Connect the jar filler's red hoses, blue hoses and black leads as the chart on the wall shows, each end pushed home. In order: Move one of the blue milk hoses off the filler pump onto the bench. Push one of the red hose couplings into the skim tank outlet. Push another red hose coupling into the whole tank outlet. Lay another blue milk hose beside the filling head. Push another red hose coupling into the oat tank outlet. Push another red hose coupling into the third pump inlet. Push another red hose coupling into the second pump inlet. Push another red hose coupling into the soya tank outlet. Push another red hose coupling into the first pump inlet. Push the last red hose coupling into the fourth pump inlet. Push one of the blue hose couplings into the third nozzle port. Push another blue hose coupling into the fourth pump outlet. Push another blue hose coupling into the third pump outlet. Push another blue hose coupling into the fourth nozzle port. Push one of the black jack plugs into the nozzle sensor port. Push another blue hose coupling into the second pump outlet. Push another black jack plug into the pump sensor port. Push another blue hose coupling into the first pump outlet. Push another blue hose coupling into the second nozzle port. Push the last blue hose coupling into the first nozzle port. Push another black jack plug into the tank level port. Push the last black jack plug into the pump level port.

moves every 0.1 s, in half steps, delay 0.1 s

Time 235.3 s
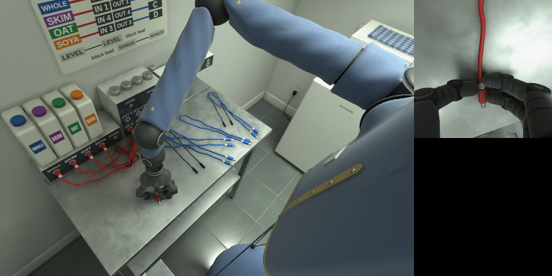C549 R473721358501600494597500524007t500482658i515508659m485516659e514566437

Rm500491496
Ri500491496
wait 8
R499496498498500499500
R499476498493500498500
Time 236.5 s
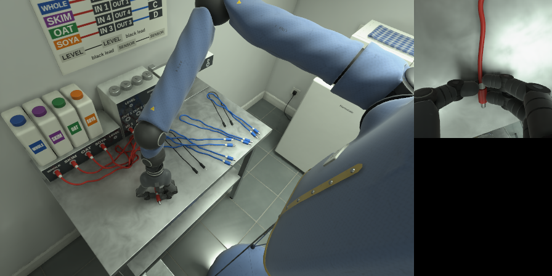C549 R473721358501600494597500524007t500482658i515508659m485516659e514566437

R501454504487504498500t500510495i500492496m500492497
R503446524484522496500t500508496i500494497m500493497
R506446546484542494500t500509496i500493497
R507450565483558493500t500510495i500492496m500492496e591498594
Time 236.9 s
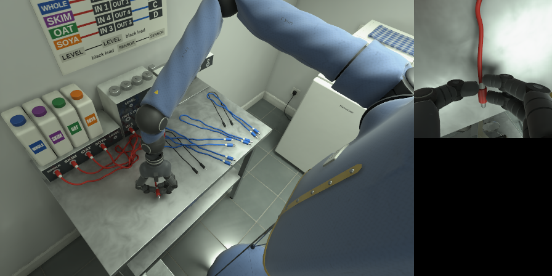C549 R474712362502599484599500513007t500482658i515508660m485516660e521563445

R507454571484566494500t500511494i500491495m500491496
R509458572484568496500t500512494i500490495m500490496
R507462573485570498500
R510468574487570500500e610516573
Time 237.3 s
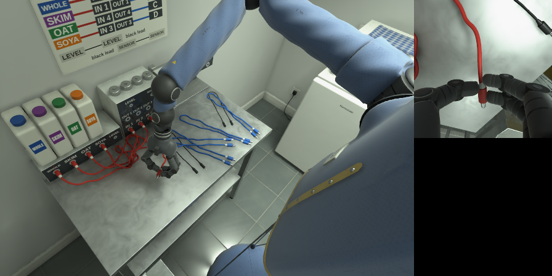C549 R475702378494596473593495463007t500483658i515508660m485516660e543564465

R510474574492568500500e600510560
R509482577494570500500e595514553
R509492577493570498500
R509500577494570495500
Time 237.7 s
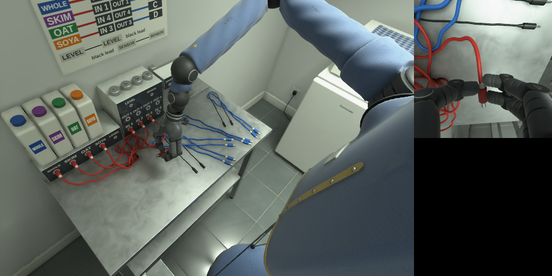C549 R477698395480594474560491421007t500483659i515508660m485516660e566567479

R507506579498570494500e555516523
R507510579498568494500e548512519
R507510579496568493500e547518517
R508510583494570494500e544520516
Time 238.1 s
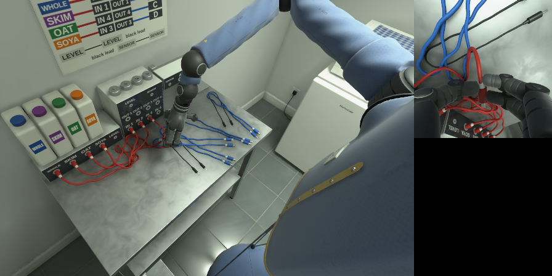C549 R479699414473595484511486402007t500483659i515508660m485516660e579570485

R510512581494570495500e542522514
R507508584494572495500
R508516581494570495500
R503514579493564496500e523516508
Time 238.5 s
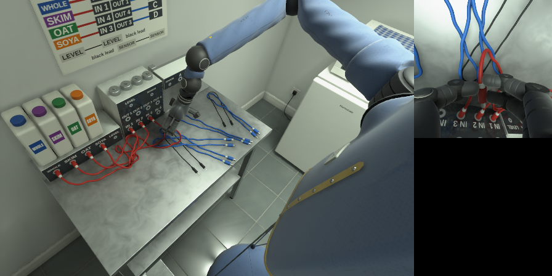C549 R481703433471596494458482411006t500483659i515507660m485515660e589574489

R494516577493558496500e512512505
R479522567489540493500
R467528550488518489500
R465530538490506488500
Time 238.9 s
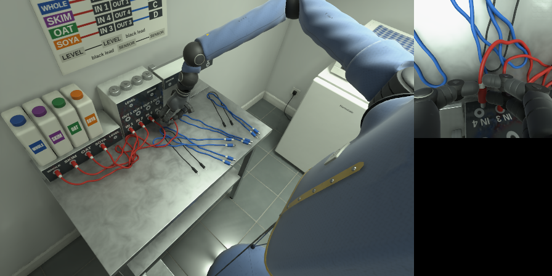C549 R478708449474597497428479434006t500482659i515507660m485515660e592578489

R469522530491502492500
R482510516494500495500t500510495i500493496m500493497
hold
hold
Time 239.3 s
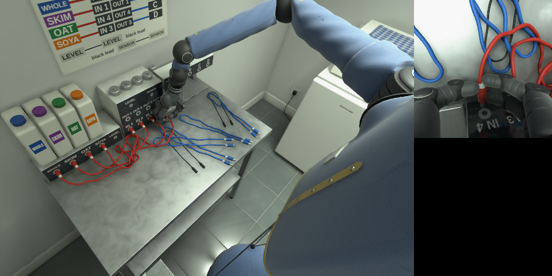C549 R473713455480598491426479436007t500482659i515507660m485515660e585581488

hold
hold
R490500503
R483500507500498500500
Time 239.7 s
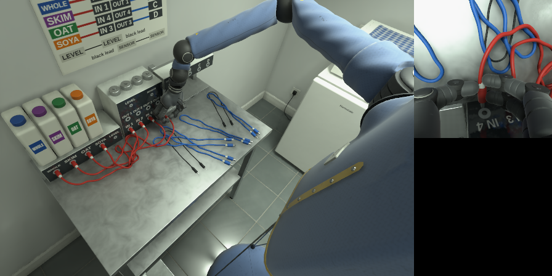C549 R473712455480598491426479436007t500482660i515507660m485515660e585581488

R483498507500496500500
R485498507
R485500507
R488502508
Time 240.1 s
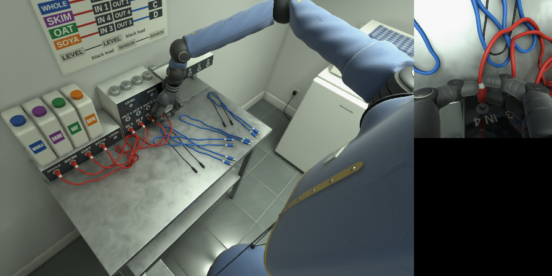C549 R469713457480597491427479435007t500482660i515507660m485515660e583582487

R491500505
R493498504
Rt500510494i500492496m500492497
Rt500511493i500491495m500492496
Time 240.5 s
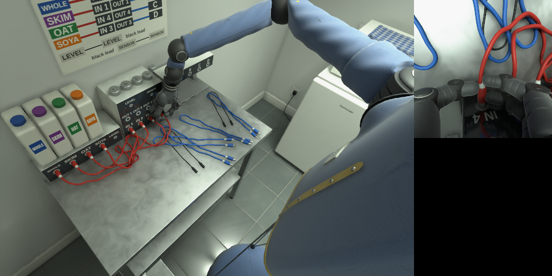C549 R467714458480597491427479435006t500482659i515508660m485515660e581582486

Rt500513493i500490495m500491496
Rt500513492m500490495
R498496501502498499500t500514492i500489494m500489495
R493496504502496499500t500515491i500488493m500488494
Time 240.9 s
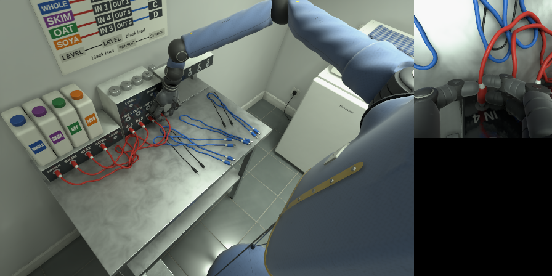C549 R467714458480597491427479435006t500483659i515507660m485514660e581582486

R488496510500494500500
R485496511500492500500t500516490
R483496513500492500500i500487493
R483496513
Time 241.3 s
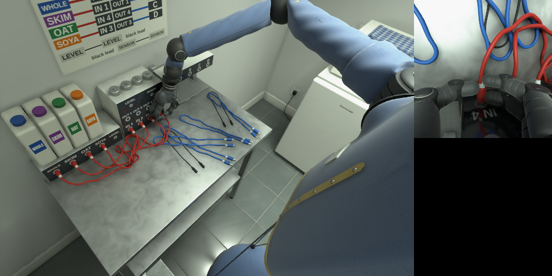C549 R466713459480598490430479431006t500482659i515508660m485513659e580582486

hold
hold
hold
R494498502t500514492i500490494m500491495
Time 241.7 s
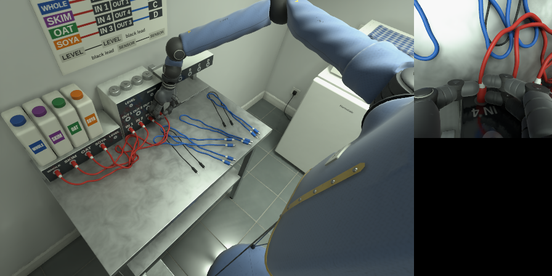C549 R466713460481598490431479431006t500483659i515508660m485514660e579582485

R497498497t500506496i500499498m500498498
R499498496t500497500i500510500m500506500
Rt500494501i500511500m500508501
Rt500493501i500514501m500508501
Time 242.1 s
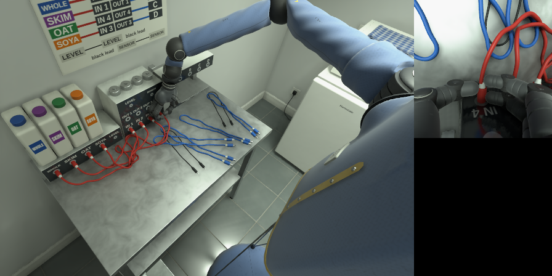C549 R466713460480598490431479431010t500481659i515512659m485516659e580582486

Rt500495500m500507501
Rt500498499i500504500
R501492498t500500499m500504500
R509476495m500502500
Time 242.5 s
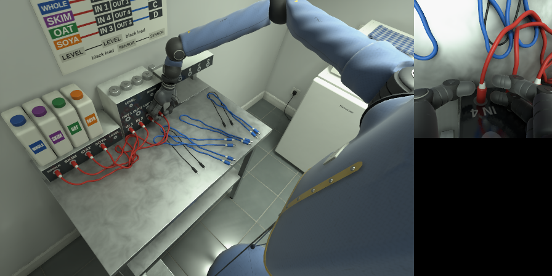C549 R466713460480598490431479431025t500476659i515523660m485524660e580582486

R520460492502498499500m500499500
R544454478502492499500m500497500
R565460468501484498500
R578472476501460498500e548470515
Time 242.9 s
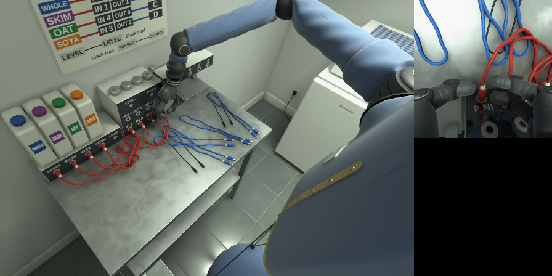C549 R472706457481598490434480427024t500476658i515522660m485523660e585578487

R587488490503438495500e541468511
R587496497503428495500e533474507
R587498497505424494500e529472506
R587496499505426494500e526470505
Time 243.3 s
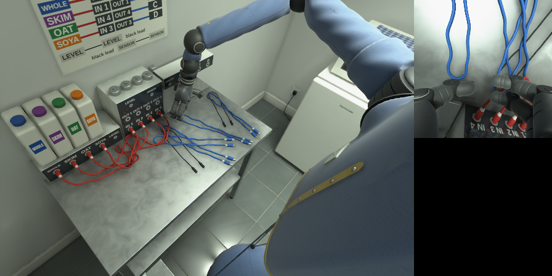C549 R491703455489598485474483405024t500476658i515522660m485522660e595571490

R589496498505426496500
R591496497505424496500
R589496498505424496500
R587498497506424498500
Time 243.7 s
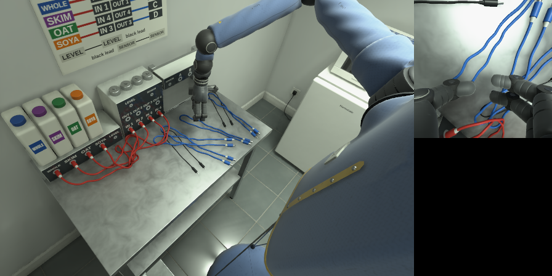C549 R511702455499599485529486405024t500476658i515522660m485522660e604565491

R587500497506426500500e545504505
R589500496506426500500e554508507
R589502498506426500500e561516507
R589502498506426500500e569524506
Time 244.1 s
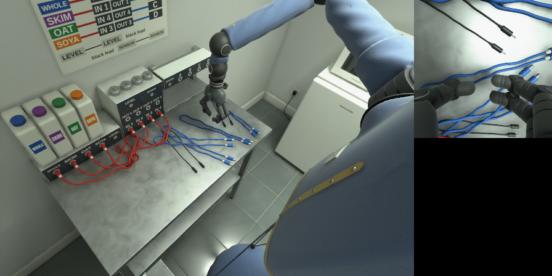C549 R531703455505599491577491436024t500476658i515522660m485522660e615564493

R589506496504426501500
R587508497505426503500
R587508497503426503500e594528499
R589508496503428503500e603538494
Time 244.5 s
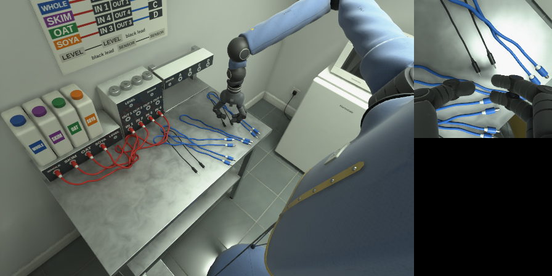C549 R550705455505600497599494488024t500476658i515522660m485522660e631567493

R591512497503426503500e603524490
R587510497501426504500
R587510497501426504500
R579510497501434504500e615532473
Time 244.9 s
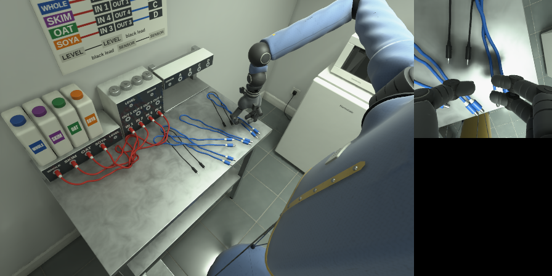C549 R570707455503600500590498544024t500476658i515522660m485522660e654573491

R566508497499446502500e602532471
R549504498499460502500
R531502499501474502500
R514500498500486500500
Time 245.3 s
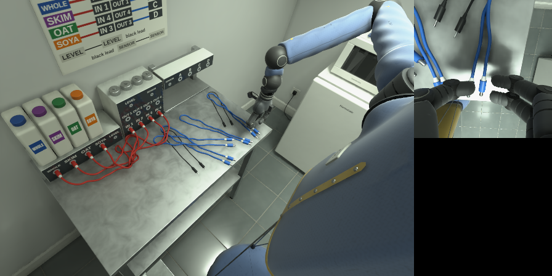C549 R583709454500600500568500574024t500476658i515522660m485522660e675578485

hold
hold
R501506498494506502500e520516490
R503514495488512502500
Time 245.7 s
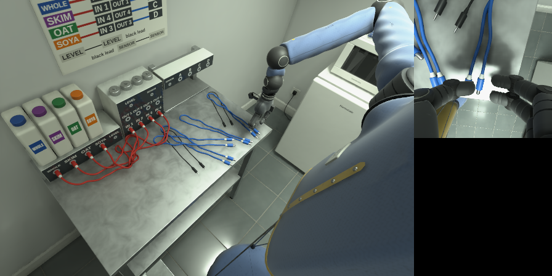C549 R584710454500600499565501576024t500476658i515522660m485522660e677578484

R502520493484514503500
R498522494485514505500
R500530494
R501532498498502501500
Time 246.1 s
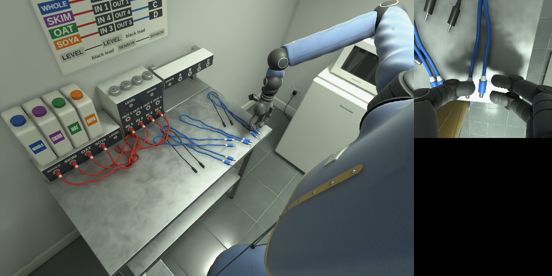C549 R584715454497599489572510569024t500476658i515522660m485522660e681581483

R507520504505494494500e490516503
R516504512512488490500t500500501
R519502515512484490500
R520504517508484493500
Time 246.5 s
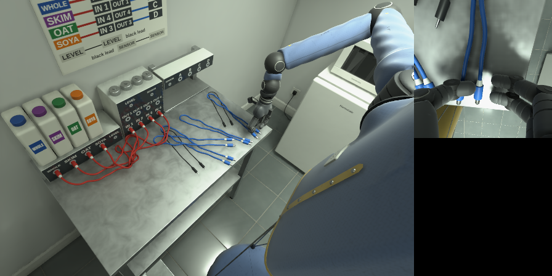C549 R587719455502600493568504573023t500477658i515522660m485522660e679584484

R520508517505486496500
R519512513503488497500
R512512505
hold
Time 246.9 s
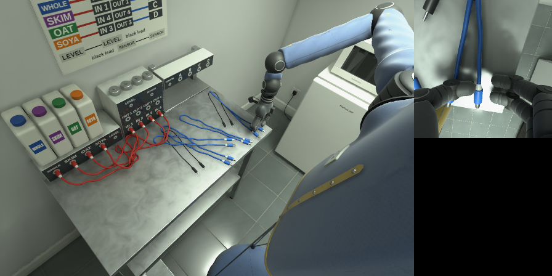C549 R590720459504600495561502579023t500477658i515522660m485522660e680584483

Rt500499502
hold
hold
Rt500498502
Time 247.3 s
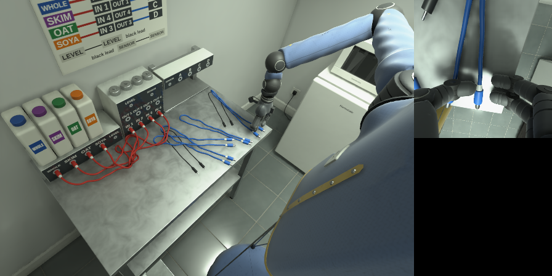C549 R590720460504600494561503579022t500477658i515522660m485522660e680584483

hold
R505508496
R506502498506494498500t500498503
R509498502506490498500
R513504500505488496500
R513510500503488497500
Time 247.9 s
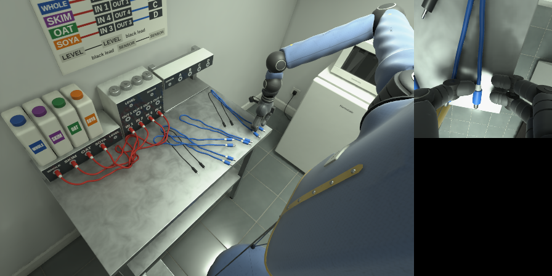C549 R591720460504600495559502581024t500476660i515522660m485522660e682584483

R508508500503492497500t500499500
hold
hold
Ri500501501
